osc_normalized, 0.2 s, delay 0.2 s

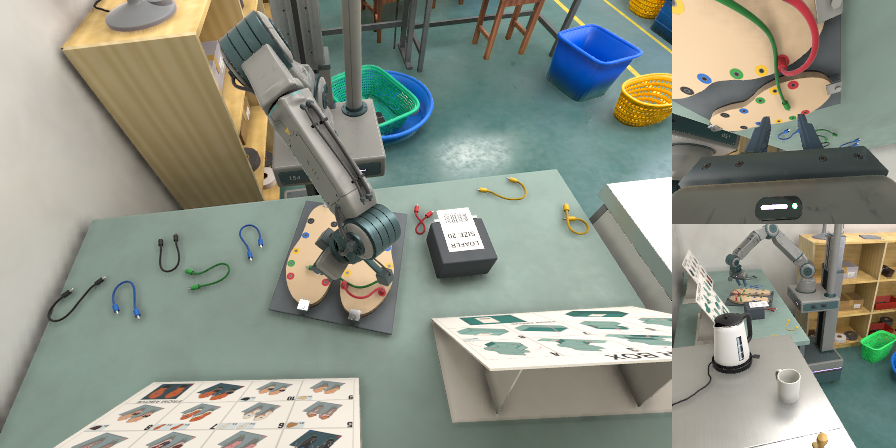R 544 16 898, -29 -42 -86, 82 -58 1, 38. Camera 884 64 1516, -57 -2 -82, 8 99 -8

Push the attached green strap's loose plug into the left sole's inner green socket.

[-0.008, -0.016, -0.059, -0.121, 0.045, 0.132, 0.30]
